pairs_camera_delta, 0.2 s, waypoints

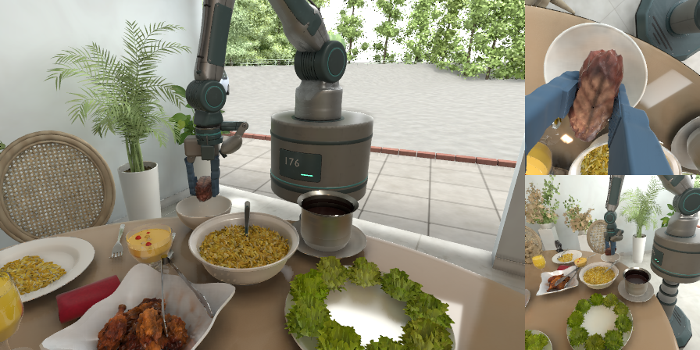R -134 42 861, 1 94 34, 100 -3 4, 36. Camera 438, -1 -94 -34

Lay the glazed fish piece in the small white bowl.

position x=-4 y=+41 z=+13 grip=-2
